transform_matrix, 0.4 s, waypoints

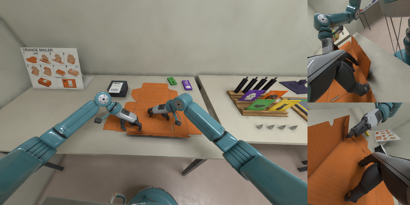R 531 8 15, 19 -1 -98, 20 98 3, 96, tips 14 -10 122, 21 100 126, 4 105 125. L 430 148 27, -17 -6 -98, -7 100 -5, 45, tips 14 -6 122, 15 -88 122, 6 -44 74. Base. Head 5 47. Camera 163 7 538, 68 6 -73, 9 -100 0
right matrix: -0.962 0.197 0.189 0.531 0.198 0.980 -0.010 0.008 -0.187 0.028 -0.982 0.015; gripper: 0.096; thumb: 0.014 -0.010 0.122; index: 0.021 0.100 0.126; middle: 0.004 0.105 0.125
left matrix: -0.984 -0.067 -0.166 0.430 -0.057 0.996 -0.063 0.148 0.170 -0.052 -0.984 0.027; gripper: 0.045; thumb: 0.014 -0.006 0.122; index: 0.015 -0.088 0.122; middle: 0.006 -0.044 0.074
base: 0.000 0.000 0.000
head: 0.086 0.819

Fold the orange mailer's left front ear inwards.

right matrix: -0.968 0.189 0.167 0.525 0.186 0.982 -0.033 0.004 -0.170 -0.001 -0.985 -0.006; gripper: 0.083; thumb: 0.019 -0.007 0.123; index: 0.024 0.088 0.129
left matrix: -0.989 -0.085 -0.122 0.474 -0.077 0.995 -0.062 0.164 0.126 -0.052 -0.991 0.054; gripper: 0.046; thumb: 0.013 -0.006 0.122; index: 0.015 -0.090 0.122; middle: 0.006 -0.044 0.075
